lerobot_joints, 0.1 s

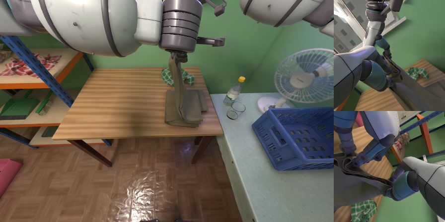R joints 124 40 -84 93 100 -56 -47, 824 -42 1164, 47 1 -88, -2 100 0, 0, tips 25 44 155, 30 65 155, 11 61 155. L joints 131 29 -96 125 39 -92 98, 695 -44 1142, 41 0 -91, -91 -3 -41, 0, tips 22 -44 154, 31 -64 155, 5 -59 153. Torso joints 437. Base. Head 0 52. Camera 212 0 1384, 62 0 -78, 0 -100 0
{"right_j1.pos": 124.0, "right_j2.pos": 39.8, "right_j3.pos": -83.6, "right_j4.pos": 93.3, "right_j5.pos": 100.0, "right_j6.pos": -55.6, "right_j7.pos": -47.1, "right_grip.pos": 0, "right_thumb_x.pos": 25.3, "right_thumb_y.pos": 43.9, "right_thumb_z.pos": 154.7, "right_index_x.pos": 29.7, "right_index_y.pos": 64.9, "right_index_z.pos": 155.4, "right_middle_x.pos": 10.7, "right_middle_y.pos": 61.4, "right_middle_z.pos": 155.1, "left_j1.pos": 130.9, "left_j2.pos": 29.5, "left_j3.pos": -95.7, "left_j4.pos": 124.9, "left_j5.pos": 39.4, "left_j6.pos": -91.9, "left_j7.pos": 98.5, "left_grip.pos": 0, "left_thumb_x.pos": 21.7, "left_thumb_y.pos": -43.7, "left_thumb_z.pos": 153.5, "left_index_x.pos": 30.9, "left_index_y.pos": -64.1, "left_index_z.pos": 155.4, "left_middle_x.pos": 5.0, "left_middle_y.pos": -59.2, "left_middle_z.pos": 153.5, "t1.pos": 436.8, "forward.pos": 0.0, "left.pos": 0.0, "turn_left.pos": 0.0, "pan.pos": 0.0, "tilt.pos": 51.7}

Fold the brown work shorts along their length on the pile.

{"right_j1.pos": 124.3, "right_j2.pos": 37.7, "right_j3.pos": -83.7, "right_j4.pos": 92.9, "right_j5.pos": 98.7, "right_j6.pos": -55.2, "right_j7.pos": -45.2, "right_grip.pos": 0, "right_thumb_x.pos": 25.8, "right_thumb_y.pos": 84.8, "right_thumb_z.pos": 136.5, "right_index_x.pos": 28.5, "right_index_y.pos": 38.6, "right_index_z.pos": 143.4, "right_middle_x.pos": 7.0, "right_middle_y.pos": 48.8, "right_middle_z.pos": 148.1, "left_j1.pos": 131.8, "left_j2.pos": 32.5, "left_j3.pos": -96.5, "left_j4.pos": 126.3, "left_j5.pos": 39.6, "left_j6.pos": -90.3, "left_j7.pos": 97.7, "left_grip.pos": 0, "left_thumb_x.pos": 25.8, "left_thumb_y.pos": -81.3, "left_thumb_z.pos": 136.4, "left_index_x.pos": 27.7, "left_index_y.pos": -36.7, "left_index_z.pos": 142.1, "left_middle_x.pos": 6.7, "left_middle_y.pos": -49.6, "left_middle_z.pos": 147.6, "t1.pos": 436.0, "forward.pos": 0.0, "left.pos": 0.1, "turn_left.pos": 0.0, "pan.pos": 0.0, "tilt.pos": 51.6}
